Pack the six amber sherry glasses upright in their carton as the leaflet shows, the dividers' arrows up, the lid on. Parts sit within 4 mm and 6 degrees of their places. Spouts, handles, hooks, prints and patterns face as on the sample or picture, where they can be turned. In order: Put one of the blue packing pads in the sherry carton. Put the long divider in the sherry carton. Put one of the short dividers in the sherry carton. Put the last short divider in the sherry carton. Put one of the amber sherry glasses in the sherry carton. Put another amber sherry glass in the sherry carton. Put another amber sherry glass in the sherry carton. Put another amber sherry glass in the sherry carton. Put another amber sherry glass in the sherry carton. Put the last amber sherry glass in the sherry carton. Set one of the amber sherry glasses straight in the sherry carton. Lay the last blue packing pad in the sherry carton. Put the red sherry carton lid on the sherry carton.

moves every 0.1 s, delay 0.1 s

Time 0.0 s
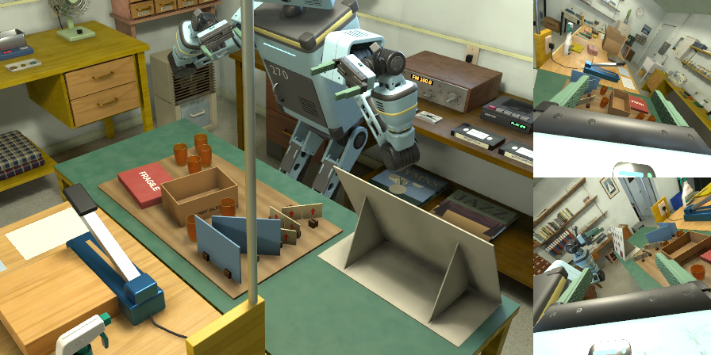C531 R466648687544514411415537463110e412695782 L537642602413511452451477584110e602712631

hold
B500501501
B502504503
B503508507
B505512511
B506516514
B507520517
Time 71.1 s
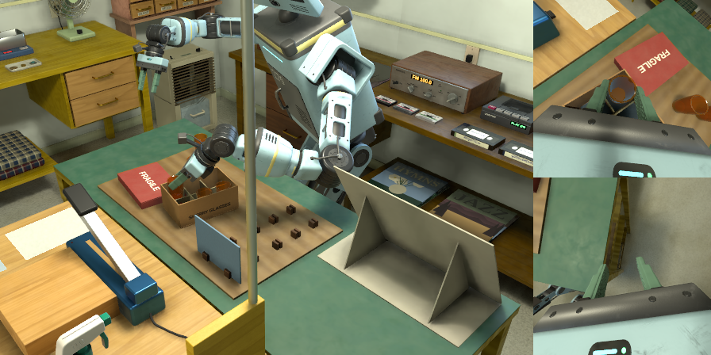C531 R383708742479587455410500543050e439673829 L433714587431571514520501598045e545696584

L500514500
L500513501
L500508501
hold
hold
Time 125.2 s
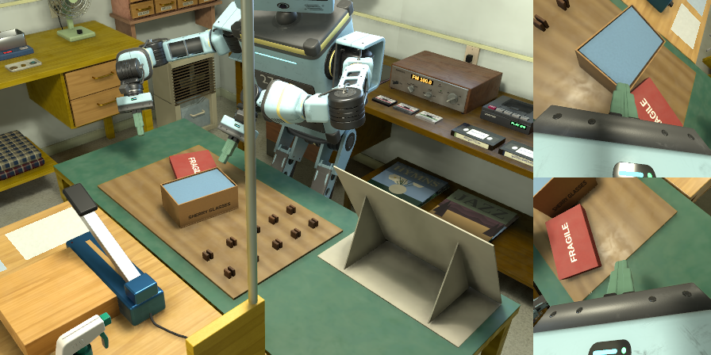C531 R397712654523582448404512475000e390681757 L465711615454573450413476544000e550660599

R525507471497491494500 L497506534508488509500
R524507471497491494500 L497507533508488509500
R522510474496491494500 L498510532507488509500
R520513476496492494500 L498513531507488509500
R518515479497492494500 L497516528508488509500
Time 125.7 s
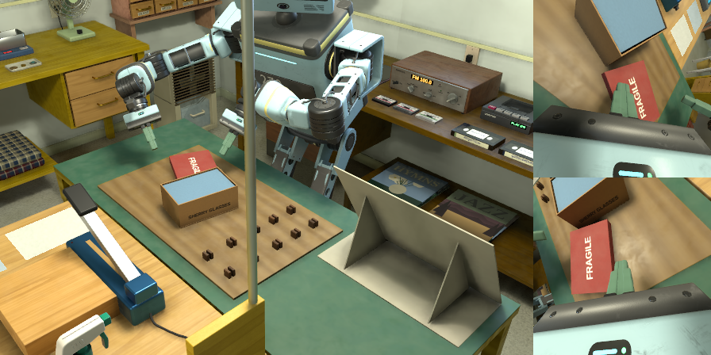C531 R410717639542575448411520458000e393689742 L463715634453571449412455519000e537672604

R517517482497492495500 L498519524507489509500e484524514
R513516486498494496500 L499519519506490508500e488520512
R509513491498496497500 L499516514505493506500
R504509496 L499509507503496503500
L500503502
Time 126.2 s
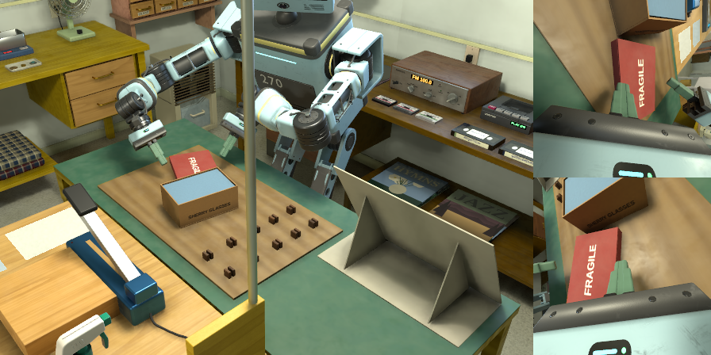C531 R418725631553569451419525448000e398694734 L462724644451571448418442498000e531682610

R500499500500500500500
hold
R500501500 L500501500
R501508500 L499508500
R502515501 L498515500
R504519502 L497519499
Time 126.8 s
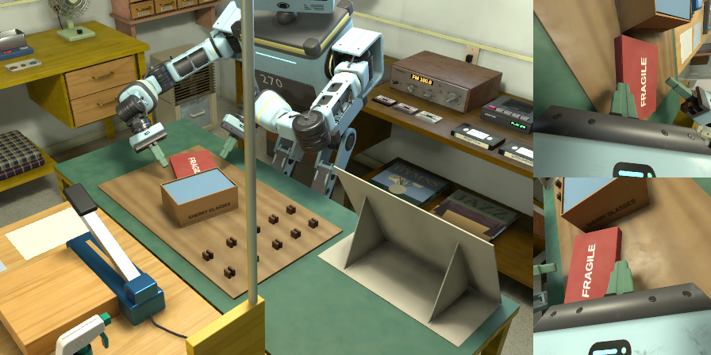C531 R418727631553569451419526447000e398695734 L462727644452571448418442497000e532684610

R505518503 L496518499499501500500
R507512503 L494512499
R508505503 L492505498
R508502503 L491501497
R508501503 L492500497
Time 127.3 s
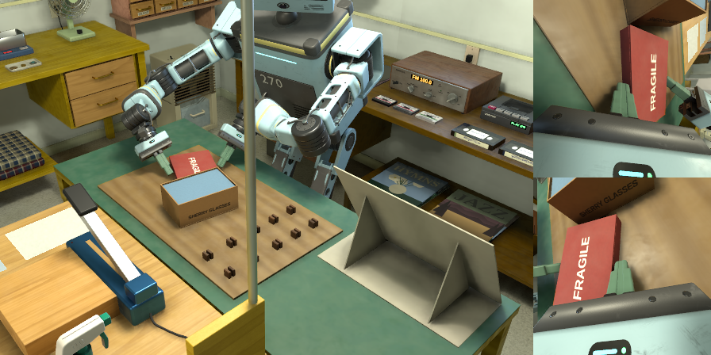C531 R422734633553569451419525447000e399698736 L459733643451570448418442499000e531687611

R506500502 L494500498
hold
L496500498
hold
R506499501 L497498498
R506488501 L497487498e498490497
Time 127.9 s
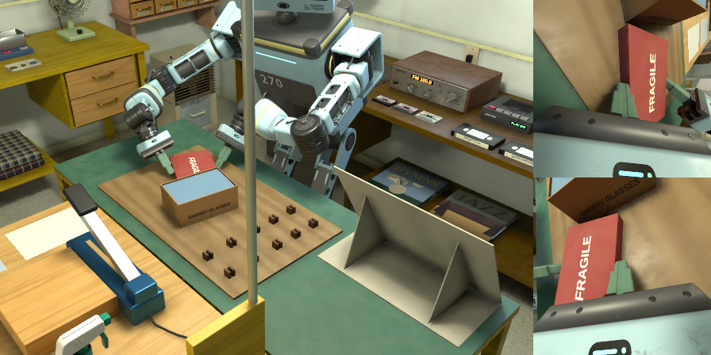C531 R422733633552569450418524449000e399698737 L458733643452571448418443498000e530687612

R506475500 L496474498e496484496
R506466500 L496465498500500501500e496481496
R506462501 L496461498e497480496
R506459501 L496458497500501501500e499478495
R506461499501500499500 L497460494500503501500e503478492
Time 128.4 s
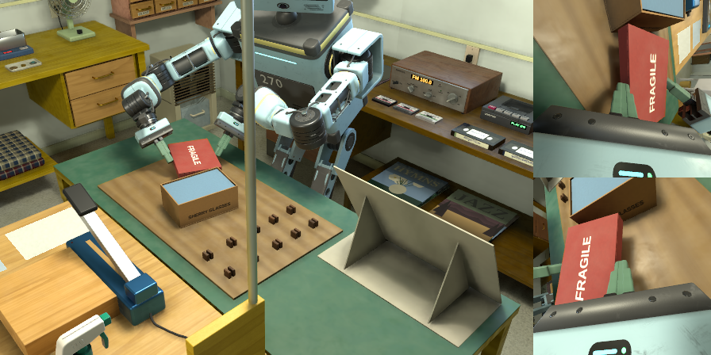C531 R422718633552570450418524449000e396691736 L458718643452571448418443498000e529677610

R507468495501506499500 L499467484500508502500e520479484
R508477491501511499500 L502476473501513502500
R509487489501514499500 L503486466501516502500
R509497488501516499500 L502497464501518502500
R510501487501517499500 L501500464501519503500
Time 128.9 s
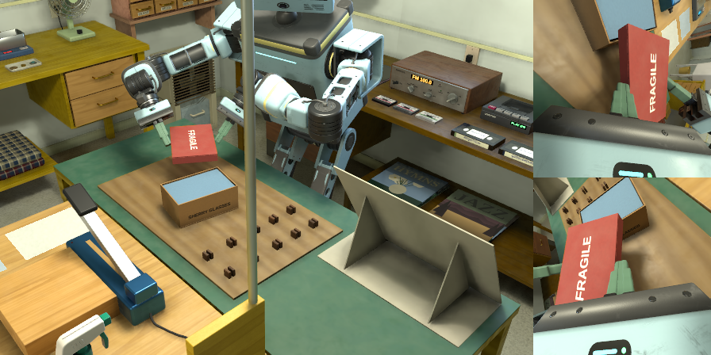C531 R422705629542571443410524464000e394686735 L460706634444572458419443511000e543669601

R511501487501517500500 L501501464501520503500
R512501487501517500500 L500501464501520502500e548492493
R513500486501517500500 L499501465501519502500e539490496
R513501486501517500500e505498483 L498500466502519503500
R514501486501517499500 L497500466502520503500
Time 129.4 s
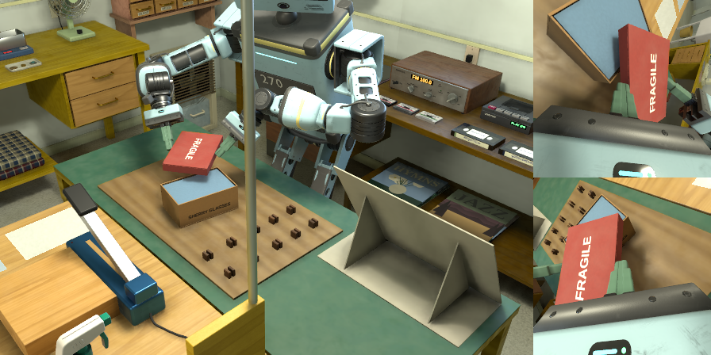C531 R425706622516573433403522501000e395685730 L462707613432572484429442539000e574665596

R514500486501517499500 L497500468501519502500
R515501486501516500500 L496502470501518502500e505495500
R515500485500516500500 L495500470501517503500
R515500485500516500500 L494500471502517503500
R516501484501516500500 L494501472502518502500
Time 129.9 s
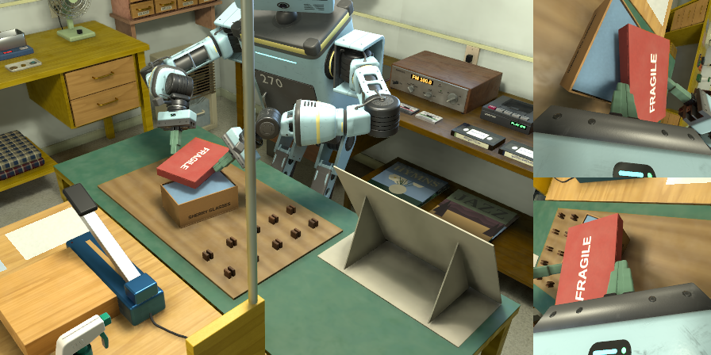C531 R430707615492574433408521534000e401686717 L463708594430571509446439559000e577665597

R516500483501516500500 L493501472501519502500
R517500482500517500500 L493501473502519503500
R517500482500517500500 L493502474502519503500
R516500483500515500500 L493502478502518502500
R513500485500512500500 L492501483502515502500
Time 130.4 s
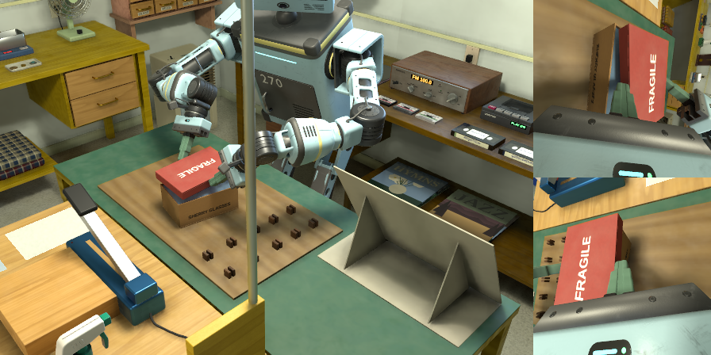C531 R436707608470575441424518562000e413686701 L462709577436569533470437572000e561671598

R510500489500508500500 L493500491501510502500
hold
hold
hold
hold
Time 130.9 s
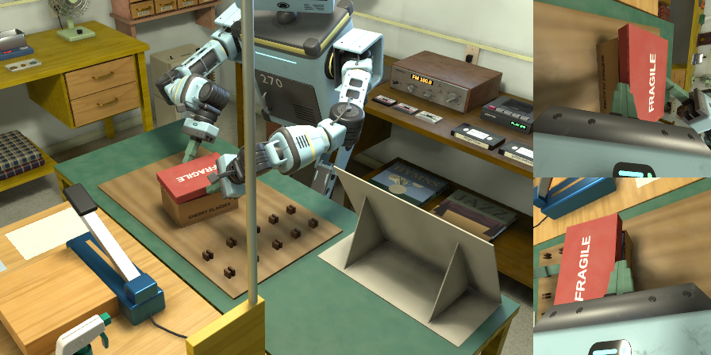C531 R439707605463575445431517570000e417685697 L461709572439568540478436574000e553671599

hold
R503501498500499498500 L496502505502502500500
R503503498501500498500 L495505506503503500500
R502506498 L495507506
R503507498 L496507506
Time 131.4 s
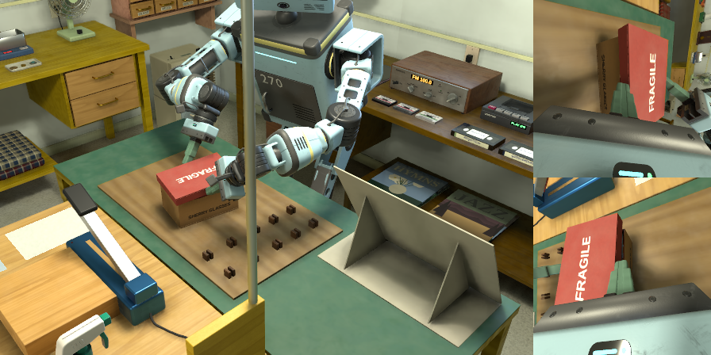C531 R438709605463576447432517571000e418686697 L460712572440568543479435573000e551672599

R504506501 L497506508
R505505503 L497505510
R504508502498499499500 L497506509499501501500
R504511499497499499500 L497507507498501501500
R503513498495499500500e497507506 L497508507497501501500
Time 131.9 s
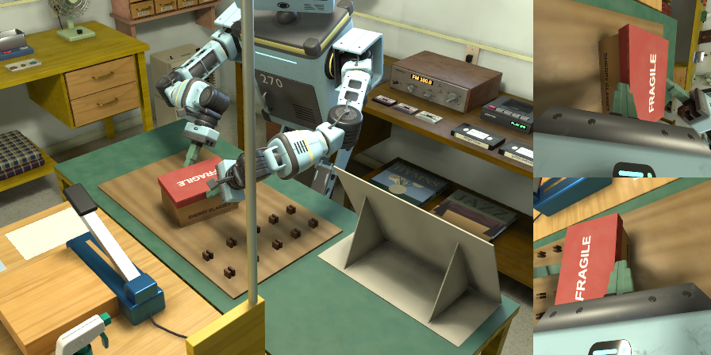C531 R439713607463576446432518571000e417688698 L461715574440568542479436574000e552673599

R503513498494499500500e494503506 L497508506496501501500
R503513498494498500500e494501506 L497508506496501501500
R503511497495498500500e496501505 L496507505497501501500
R504506497e499501502 L496504504498501500500
R504502497498499499500e500501500 L497502505
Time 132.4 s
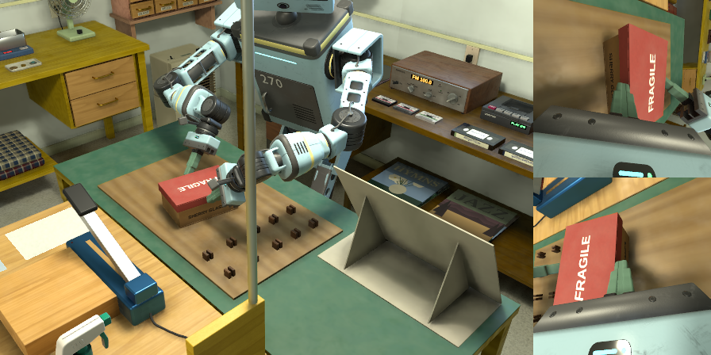C531 R438719607462571440431523569000e415690702 L460719574439571536479442579000e555675599

hold
hold
R500500503 L500501500
R496499508 L504499494
R492495512 L507495489
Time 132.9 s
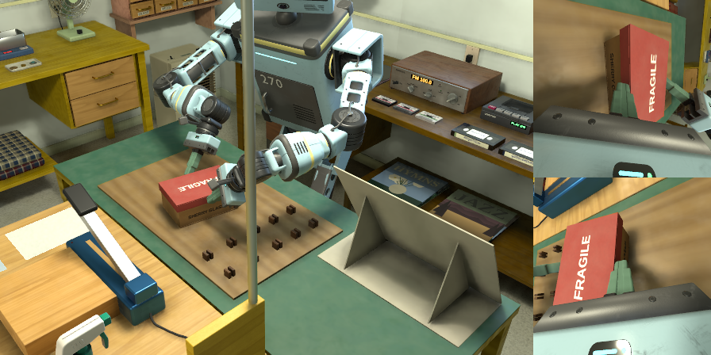C531 R438719608463570439431524569000e413690704 L461719572440571536479442579000e555675599

R491488514 L508487487
R492477512 L507478489
R494469509 L506469490
R495465508 L505465491
R495467508 L505466492
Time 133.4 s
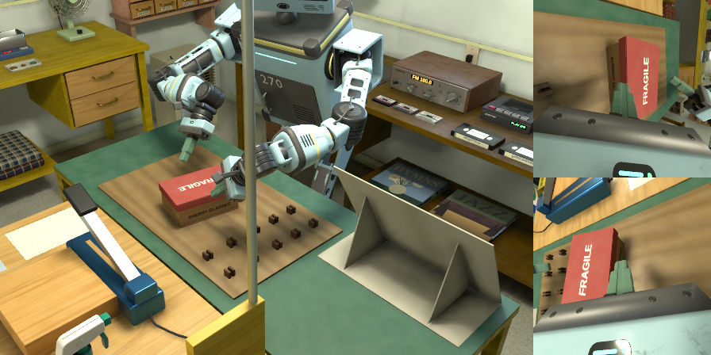C531 R434708614464570438431524568000e408687707 L465708567440571537480442579000e555670598

R496470507 L504470493
R497477506 L503477494
R498488503 L502488497
hold
L500500500
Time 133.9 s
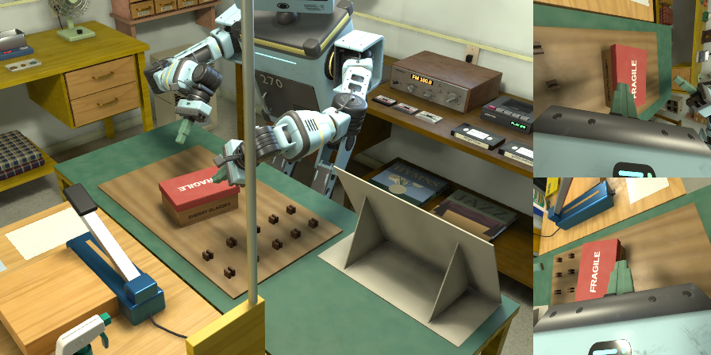C531 R433696617464570439431524568000e406681707 L467696564440571537480442579000e554663598

hold
R500499500500500500540 L500499500500500500540
R500499500500500500540 L500500500500500500540
R500500500500500500540 L500500500500500500540
R500501500500500500540 L500501500500500500540
R500501500500500500535 L500500500500500500537
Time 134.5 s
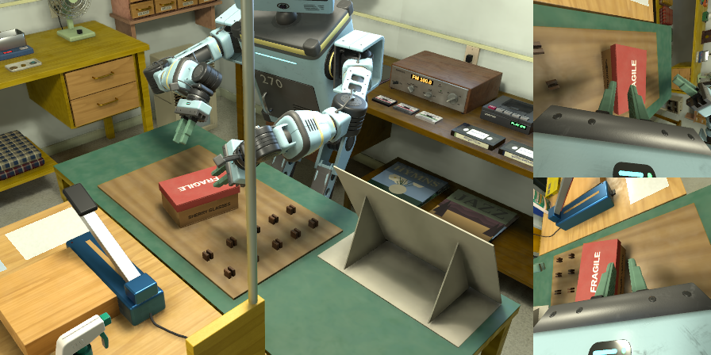C531 R433696617464570439431524568038e406680707 L467696564440571537480442579036e554663598

R500500500
hold
hold
hold
hold
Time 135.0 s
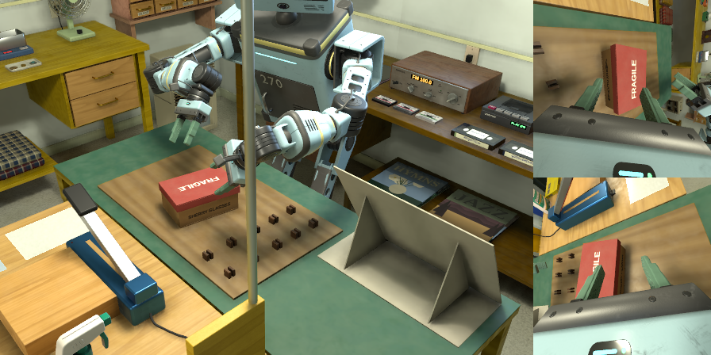C531 R433696617464570439431524568066e406680707 L467696564440571537480442579066e554663598

hold
hold
hold
hold
hold
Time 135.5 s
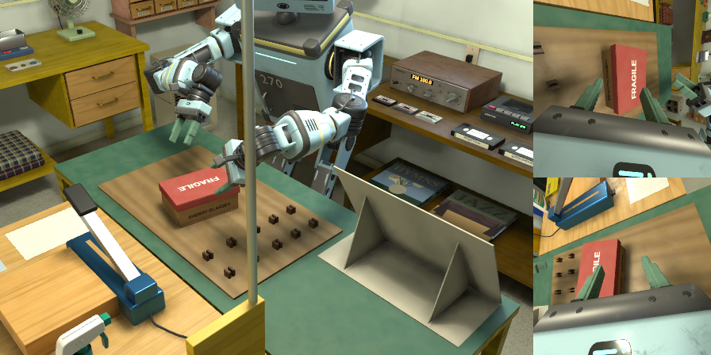C531 R433696617464570439431524568066e406680707 L467696564440571537480442579066e554663598

done
